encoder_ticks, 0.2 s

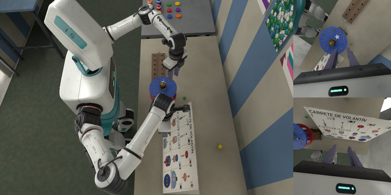R joints 134 55 -112 114 -62 94 60, 379 -249 315, 0 0 -100, -8 -100 0, 48. L joints 105 20 -85 87 106 -101 -158, 449 58 294, -5 -1 -100, 73 68 -4, 37. Torso joints 370. Base. Camera 358 -588 1226, -5 49 -87, 100 -4 -8
3568,2674,777,3348,1338,3120,2731,48,3240,2276,1082,3039,3258,899,255,37,370,0,0,2048

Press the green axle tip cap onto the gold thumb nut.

3568,2675,776,3349,1337,3119,2731,48,3215,2260,1054,2959,3235,917,284,37,371,0,0,2048
